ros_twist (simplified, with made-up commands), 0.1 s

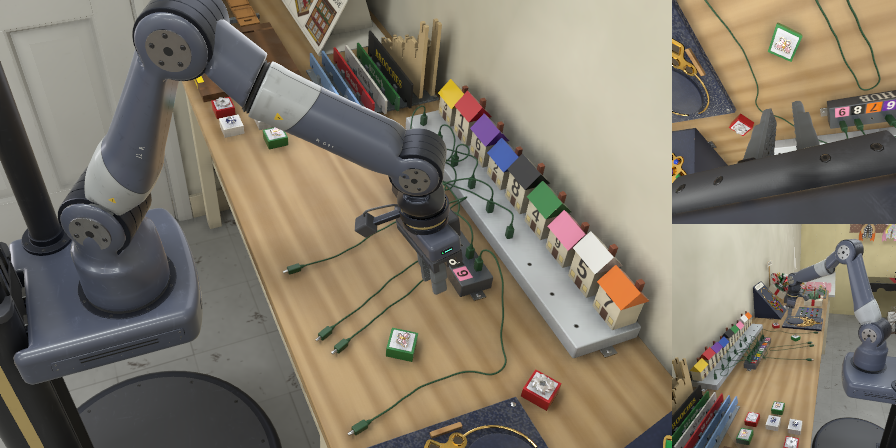R 501 -257 1009, 16 -9 -98, -7 99 -10, 22. Base. Camera 117 -913 1848, 24 68 -70, 94 -33 0

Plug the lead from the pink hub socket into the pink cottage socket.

twist: {linear: {x: -0.158, y: -0.165, z: -0.001}, angular: {x: -0.04, y: 0.67, z: 0.09}}
gripper: {position: 0.022}
cmd_vel: {linear: {x: 0.000, y: 0.000}, angular: {z: 0.00}}
